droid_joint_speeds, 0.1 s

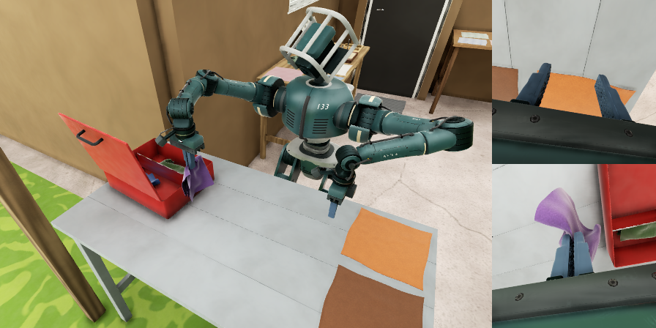R joints 117 28 -110 61 114 -96 31, 573 -222 246, 0 0 -100, -2 -100 0, 4. L joints 126 56 -125 120 105 -76 -33, 386 239 123, 0 -1 -100, -100 -1 0, 60. Torso joints 359. Base. Camera 1115 373 833, -66 -45 -60, -55 84 -2

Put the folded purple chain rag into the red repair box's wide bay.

[0.00, -0.01, 0.00, 0.00, 0.00, 0.00, 0.01, 0.95, 0.00, 0.01, 0.00, 0.00, 0.00, 0.00, -0.01, 0.45, 0.000, 0.000, -0.141, 0.00]
